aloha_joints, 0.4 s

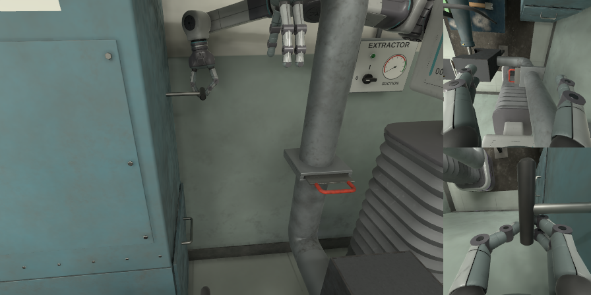R joints 105 -4 122 47 61 87 143, 676 -380 1093, -11 13 -99, 99 0 -11, 4, tips 0 -1 139, 12 21 148, -12 18 147. L joints 122 13 -111 67 -58 90 -41, 532 2 1269, 0 0 -100, 0 -100 0, 126, tips 0 75 145, 12 -74 147, -12 -74 147. Torso joints 357. Camera 702 531 1331, -8 -89 -45, -100 9 -1
[2.123, 0.235, -1.933, 1.175, -1.020, 1.575, -0.723, 1.00, 0.000, 0.075, 0.145, 0.012, -0.074, 0.147, -0.012, -0.074, 0.147, 1.825, -0.061, 2.123, 0.822, 1.067, 1.521, 2.502, 0.03, 0.000, -0.001, 0.139, 0.012, 0.021, 0.148, -0.012, 0.018, 0.147, 0.357]

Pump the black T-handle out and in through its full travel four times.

[2.128, 0.242, -1.931, 1.193, -1.020, 1.571, -0.713, 1.00, 0.000, 0.075, 0.145, 0.012, -0.074, 0.147, -0.012, -0.074, 0.147, 1.850, -0.084, 2.109, 0.879, 1.028, 1.585, 2.482, 0.00, 0.000, 0.011, 0.131, 0.012, -0.009, 0.135, -0.012, -0.009, 0.134, 0.357]
